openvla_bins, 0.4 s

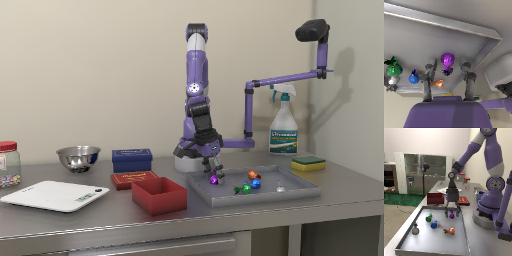R 67 142 1114, 22 93 29, -52 -13 84, 48. Camera 337, 0 -99 -16

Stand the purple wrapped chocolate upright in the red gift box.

128 128 128 128 128 128 80
